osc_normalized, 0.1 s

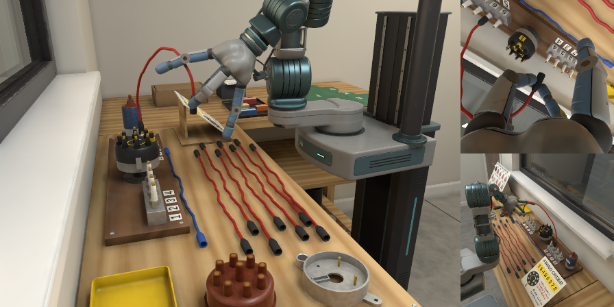R 542 152 1085, 70 -20 -69, 34 94 7, 8, tips 0 -14 157, 100 0 155, 0 13 156, -98 0 156. Base. Camera 755 963 1283, -32 -88 -36, -94 34 -2

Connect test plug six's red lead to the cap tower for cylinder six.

[0.015, 0.007, 0.011, -0.043, -0.025, -0.121, 1.00, 0.000, 0.000, 0.000, 0.000, 0.000, 0.000, 0.000, 0.000, 0.000, 0.000, 0.000, 0.000, 0.000, 0.000, 0.000]
